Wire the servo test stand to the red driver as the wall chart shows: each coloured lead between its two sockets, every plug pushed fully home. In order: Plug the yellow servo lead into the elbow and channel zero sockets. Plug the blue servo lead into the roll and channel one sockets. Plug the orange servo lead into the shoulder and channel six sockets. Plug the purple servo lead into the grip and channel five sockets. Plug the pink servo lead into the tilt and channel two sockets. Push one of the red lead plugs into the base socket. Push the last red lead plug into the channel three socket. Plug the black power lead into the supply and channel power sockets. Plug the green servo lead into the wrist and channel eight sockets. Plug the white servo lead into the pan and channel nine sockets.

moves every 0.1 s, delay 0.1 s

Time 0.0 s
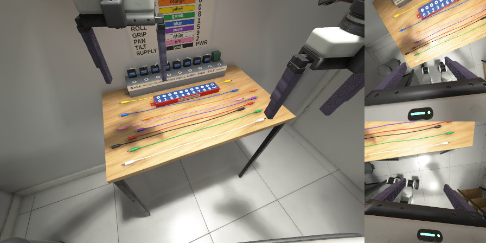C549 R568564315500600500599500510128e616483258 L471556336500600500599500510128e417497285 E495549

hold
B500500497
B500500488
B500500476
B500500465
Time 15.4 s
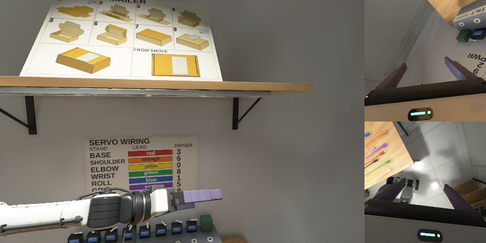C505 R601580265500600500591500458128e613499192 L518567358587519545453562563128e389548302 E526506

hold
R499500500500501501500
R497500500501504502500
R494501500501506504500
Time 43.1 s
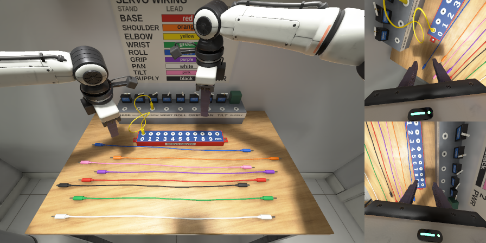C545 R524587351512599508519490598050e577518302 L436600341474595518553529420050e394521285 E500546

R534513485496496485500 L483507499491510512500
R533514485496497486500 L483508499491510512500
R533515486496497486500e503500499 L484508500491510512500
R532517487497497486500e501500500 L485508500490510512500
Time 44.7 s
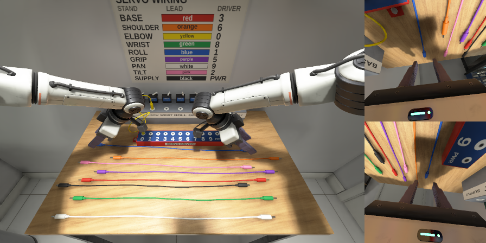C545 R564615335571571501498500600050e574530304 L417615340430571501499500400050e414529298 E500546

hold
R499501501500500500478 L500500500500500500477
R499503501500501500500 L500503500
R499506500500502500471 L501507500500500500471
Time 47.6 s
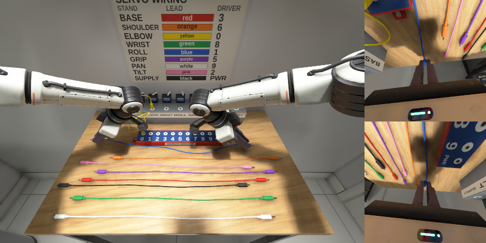C545 R559612337567574503505491599010e574528304 L419612340435575505500507400011e410526296 E500546

R490481509515503508500 L503481503510496487500
R490483510516503509500 L502482504511496487500
R489483511516503509500 L502482505512496487500
R489482510516503509500 L503482504512496486500
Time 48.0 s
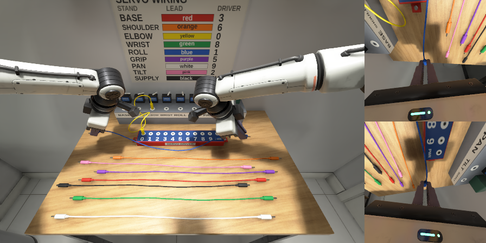C545 R555604341557580519512469594010e580521302 L420604342450585516509523403011e398520288 E500546

R489482510516503509500 L503481504511496486500
R489482511516503509500 L502481505511496487500
R490482511516503509500 L502481505512496487500
R490482511516503509500 L502482505512495486500
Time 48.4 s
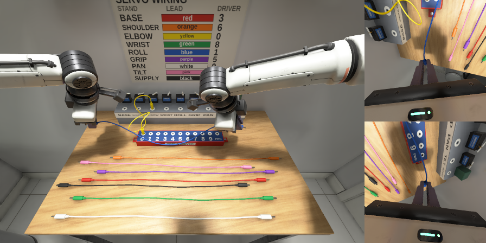C545 R550596345547581536522450583010e585516299 L421595344466589529521538410011e387519278 E500546

R489483511515503511500e510492494 L502483505511494486500
R489486511513503513500e513493493 L502486505510493487500
R490490511510502514500 L503489505510492487500
R490492511509502515500 L503492505509491487500
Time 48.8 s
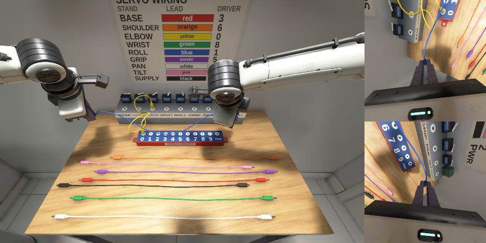C545 R545590350534580550536440571010e591514296 L422589346481589542539546420011e379521269 E500546

R490493512508502517500 L502494505509490487500
R490494512508501517500 L502494505509490487500
R490493511508501517500 L502494505508490487500
R490493511508502517500 L502494505508490487500
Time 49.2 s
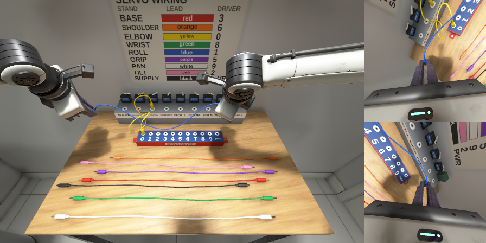C545 R541587355515579559553443563010e600517293 L423586348491585551559546434011e374524262 E500546

R489493512508502518500 L502494506509489488500
R488493511507501518500 L504495505509489487500e494504489
R485494509506501517500 L507496504508489487500e496502492
R479496507505500516500e506508497 L512499503507489487500
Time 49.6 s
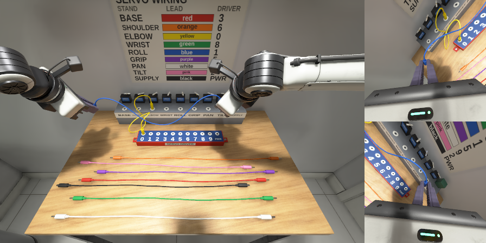C545 R535584360496574567569454556010e607521289 L424584350497579561577541451011e372526258 E500546

R472499506504499515500e502509501 L519503502506489486500
R467501504502497515500e497510504 L526506500505489486500
R463503502500496514500 L530509499503489486500
R462503502499493513500 L532510499502490486500
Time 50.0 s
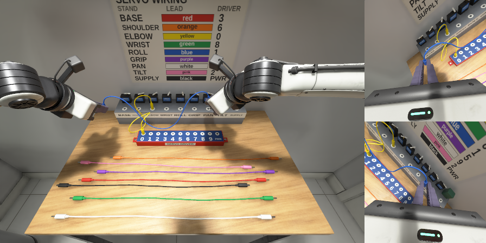C545 R521584361478570568575468557010e606525291 L435586351502574567591526468011e374527262 E500546

R461503502498490513500 L532510499502491486500
R463504502498488512500 L532510498502493486500
R466505503497486511500e495507504 L531511498501494487500
R472505508495484508500 L532511498500495490500
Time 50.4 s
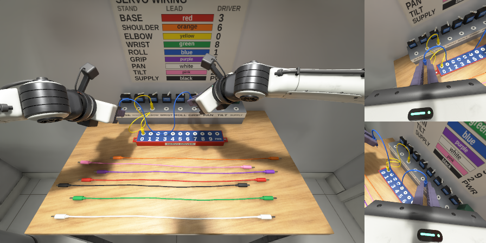C545 R505586362454566559569484571010e604530293 L449591350508572569598508480011e378531269 E500546

R479506513495484506500 L533512497500496493500
R488507519494485503500 L532516496500498495500
R495509523494487501500 L530519496e520510523
R498512521494489500500 L524523498501500499500e520509520
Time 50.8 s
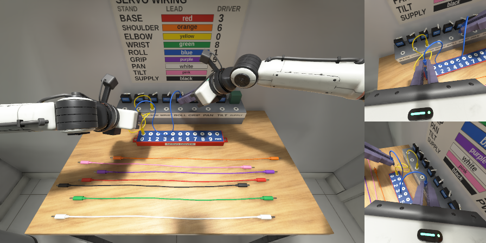C545 R499589370440569541552494585010e598532297 L463598349511571570599500484011e385535279 E500546

R499516516495492500500 L518525500e516512515
R500516511497496500500 L510523500
R500514507498499500500 L504520500
R500511503 L501515500
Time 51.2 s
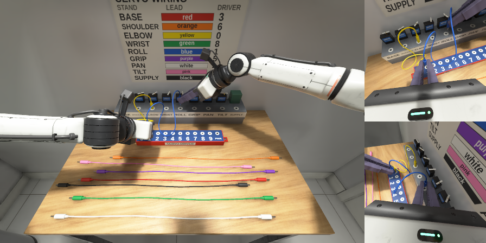C545 R498595375437571532545500589010e592539299 L468607349511570570599500484011e390540284 E500546

R500507501 L500509500
R500503500
L500500500
hold
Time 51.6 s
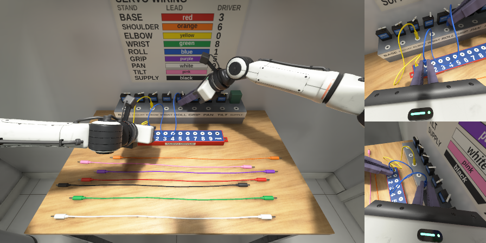C545 R498597376437571532545500589010e592540299 L468609349511570570599500484011e391541284 E500546

hold
hold
R500502500 L500501501
R500504500 L499503501
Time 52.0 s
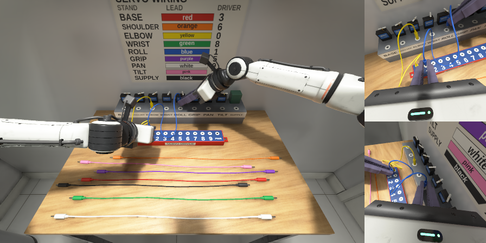C545 R498597376437571532545500589010e592540299 L468609350511570570599500484011e391541284 E500546

R500507500 L500506500
R499508500 L500507500
R499507500 L500507500
R500506500 L500506500
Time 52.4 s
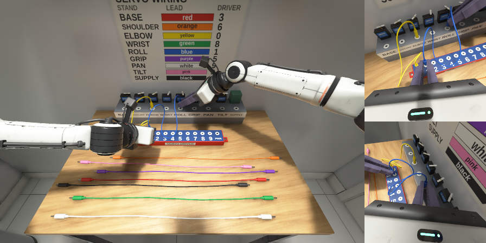C545 R498600376437570532545500589010e591542300 L468612350511570571599500484011e391543284 E500546

hold
R500504500
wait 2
R500505500 L500504500
R500508500 L500507500
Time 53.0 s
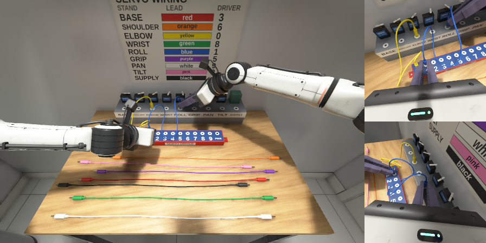C545 R498601376437570532545500589010e591543300 L468613350511570571599500484011e391544284 E500546

R500511500 L500511500
R500514500 L500514500
R500515500 L500515500498500500500
R500514500 L500512500
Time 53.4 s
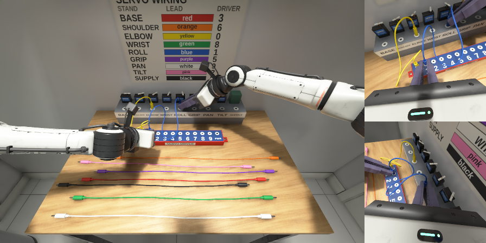C545 R498602376436569533545499589010e592544300 L468614350511568572599500484011e391546284 E500546

R500511500e496499502 L500511500
R500509500 L500509500
R500506500 L500506500
R500504500 L500504500
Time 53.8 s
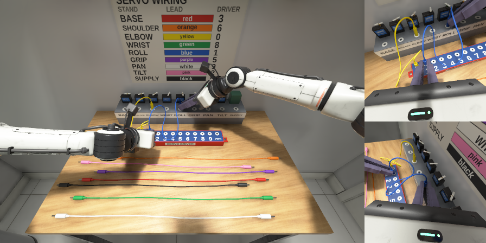C545 R498603376436570533545500589010e592544300 L468615350511569572599500484011e391545284 E500546

R500503500 L500503500
hold
hold
R500503500499500499515 L500503500498500500514
R500503500499500499509 L500503500499500500508
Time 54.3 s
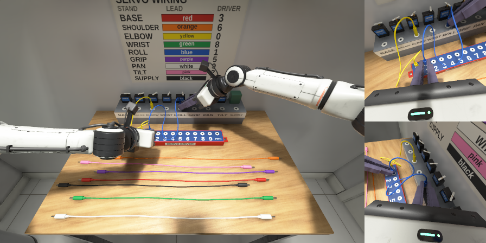C545 R498603376437570533545500589010e591543300 L468615350511570571599500484011e391545284 E500546

hold
hold
R500501501500500500500 L500500500
hold
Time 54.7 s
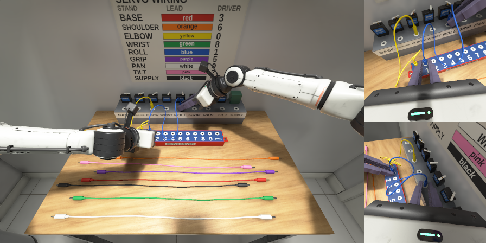C545 R498603375437571532545500589019e591543299 L468615350511570570599500484019e391545284 E500546

R501499499 L500499499
R503496499 L499497498
R506491498 L499492494e499491500
R509486495 L498486490499500501504e496490498
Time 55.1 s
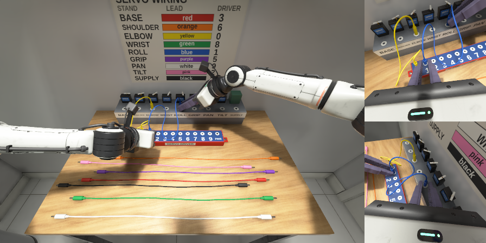C545 R499602375437571532545500589019e593542299 L468614349511570570599500484019e391543284 E500546

R512481492500499498507 L498483487498501502508e495489497
R515478491499499496500 L497481486497503503500e495486496
R516477491498498493520 L496483488495505506521e496481498
R516479491497497490500 L495486492493506509500
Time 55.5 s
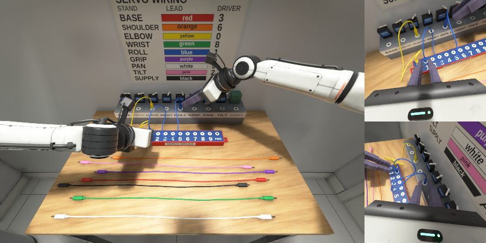C545 R505594372440573531545499589036e597536297 L467607343511573567598503481037e388538282 E500546

R516482491496497488509 L495491494491508510509
R517484491496497486500 L495493496490509511500
R518488489496497485500e492475501 L494496496490510512500
R520490488496496486500 L493497496490510512500
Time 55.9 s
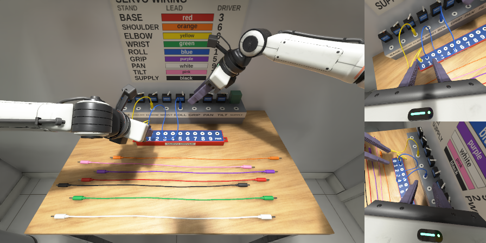C545 R512586368453585525540495592048e595525297 L465602341506583556594515468049e390529283 E500546

R523493487496496486500 L492498495490510512500
R525495485497496486500 L492498495490510512500
R527497484497496485505 L491499495490510512504
R529499484496497485500 L491500494490509512500
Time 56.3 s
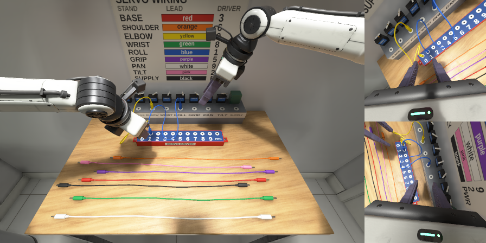C545 R523583362471594519533491594048e595519296 L461602339499591542584524451049e394524285 E500546

R529501483496497486500e501487496 L491501494490509512500
R530503482496497486497e502489496 L490502494490510512500
R532505481496496485500e503492496 L489502494490510512500
R532507481496496485500e503493496 L489503494490509512497
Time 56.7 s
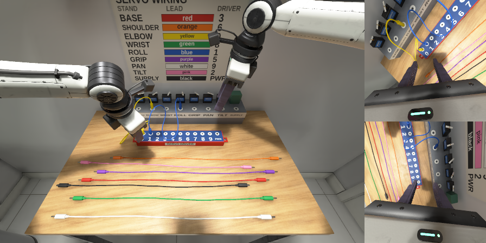C545 R536584355491599513526490596053e596514294 L457602336487595529570529435053e399521289 E500546

R532508482496497486507e503493496 L489504494490509512500
R532509481496497486500 L489504494490510512500
R532511481496496486500 L489505493491510512500
R532512482496496486500 L490506493491510512500
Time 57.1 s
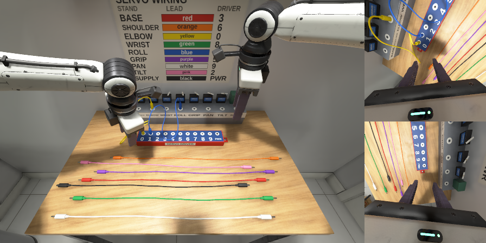C545 R550587347512599508519490598050e599512292 L452604333474595517554529421050e405521292 E500546

R532514482496497485500 L490506494490510511500e517498508
R531515482496497485500 L490506494490509511500
R529516482496497486500 L490506494491509512500
R528517483496496486500e498500501 L491507494490510512500
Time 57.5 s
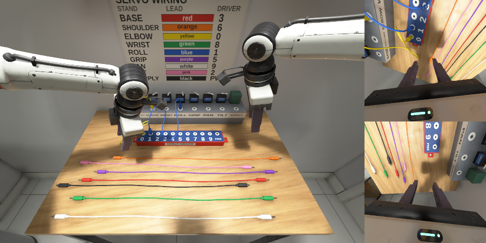C545 R564593339533594504511492599050e600513292 L448606330459591507537524410050e412521296 E500546

R527517485497496485500 L491507495490510512500
R525517486497497486500 L491508495490510512500
R523521486496497486500 L492509495490510512500
R523523486496497486500 L493509496491510512500
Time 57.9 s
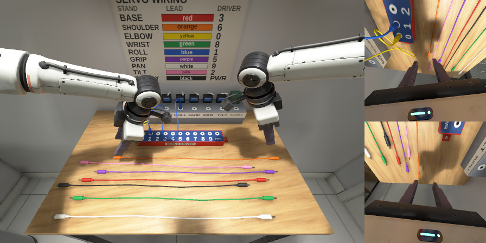C545 R576601333552585502505495600050e598515294 L444610328444583501519514403050e420524299 E500546

R520524487497497487500 L493510496492509511500
R517524490497497488500 L494510497492508510500
R514521492497498491500 L496508497493506508500
R510515495498498494500 L497506498496504505500
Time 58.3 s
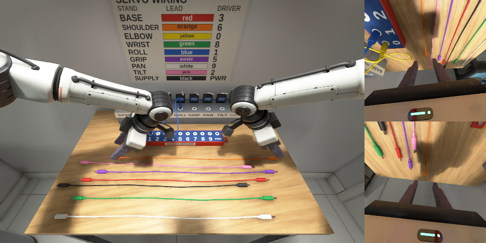C545 R584612328568574501499499600050e594522297 L441614326432573499505503400050e427528302 E500546

R505509497500499496500 L498504499498503503500
R501503498
R500501499500500500500 L500500500
hold
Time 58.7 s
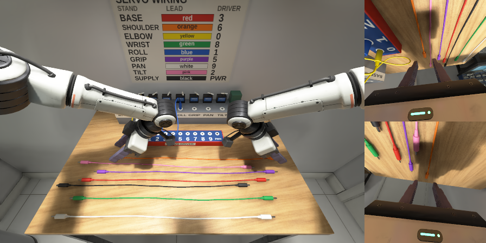C545 R586615326571570502498499600050e593523298 L441615326429570499501500400050e429529302 E500546

R500500500
R500501501500500500477 L500502500500499500475
R500504501 L499505500
R499509501500501500471 L499508500500499500468
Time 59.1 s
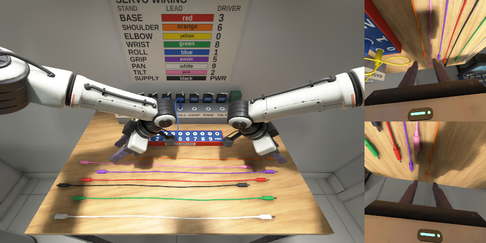C545 R586615327571571502498500600050e593524298 L441616326429570498502500400049e429530302 E500546

R499512501500502500500e493506504 L499511500
R499512501 L499512500
R500510501 L499511500
R500509501 L500509500
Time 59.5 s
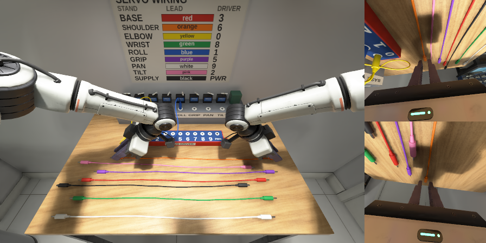C545 R586620327571570500500500600021e590527300 L440620326429570498503500400018e429533302 E500546

R500507500 L501508500
R499506500e505510499 L500506500
R499504500e505511499 L500504500
R501503500e504508499
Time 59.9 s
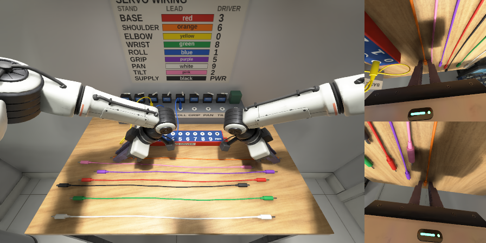C545 R586623327571571500500500600021e591530300 L440623326429570498503500400018e430535303 E500546

Re503504499
hold
hold
R501503500500500501479 L500504501500500499482
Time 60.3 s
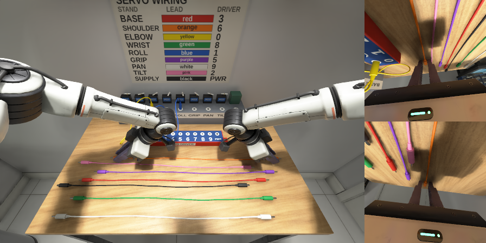C545 R586623327571570500500500600021e592531300 L440623326429570498503500400018e430535303 E500546

hold
hold
R501503501500500500500 L499503501
hold
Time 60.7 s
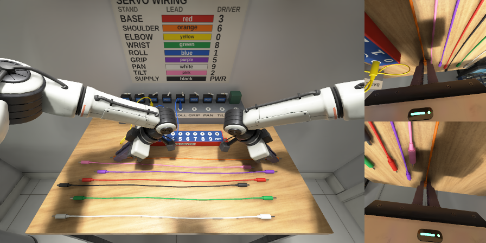C545 R586623327571571500500500600010e592531300 L440623326429570498503500400011e430535303 E500546

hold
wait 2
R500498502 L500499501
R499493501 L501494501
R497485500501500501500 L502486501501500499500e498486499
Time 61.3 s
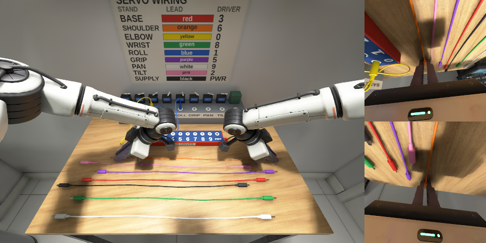C545 R585623327571571500500500600010e592530299 L440623326429571498503500400011e430534302 E500546

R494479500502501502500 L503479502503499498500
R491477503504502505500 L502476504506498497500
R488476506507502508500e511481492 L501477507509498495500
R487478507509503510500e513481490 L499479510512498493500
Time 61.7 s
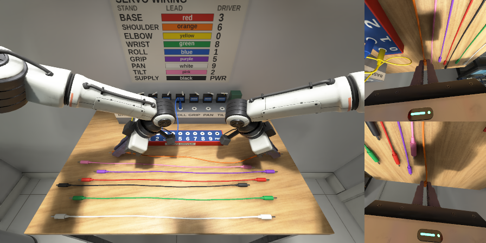C545 R582613328566575503502495600011e596523296 L441613327432573502505507400011e426525301 E500546

R485481509511504512500 L498481512515497492500
R485482510511504512500 L498483513516496491500
R484482511512503513500 L498483513516496491500
R484482511512504513500 L497482513516497491500
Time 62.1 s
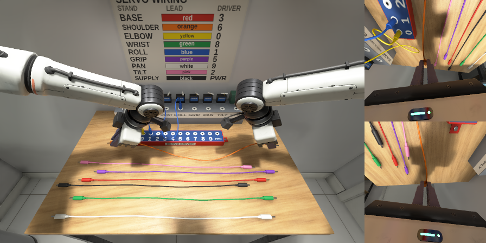C545 R576605332553584512509480598010e603518291 L441605332441579517511529405011e416518297 E500546

R485481510512504513500 L497482513516497491500
R484481510511504513500 L497482513516497490500
R484481511512503513500 L497482513516497490500
R484482511512504513500 L497482513515497490500
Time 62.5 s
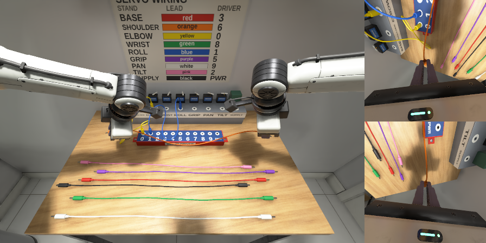C545 R569596336536590525520466592010e610516286 L439597338452581534521549415011e405514291 E500546

R484483511511505513500 L497483513514497490500
R484486511510506513500e508497492 L496486514512497488500e477497484
R483489512510507513500 L495489515511497486500e474499481
R483492512510509512500 L495492514510498484500
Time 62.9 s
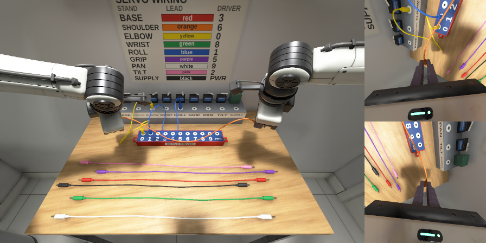C545 R562590341521590538535457583010e614515282 L437591344463579548534560428011e395514283 E500546

R483494512509510512500 L495493514508498483500
R483493512509510513500 L495493515507498483500
R483494512509510513500 L495493515507498483500
R483494512509510512500 L495493514508498483500
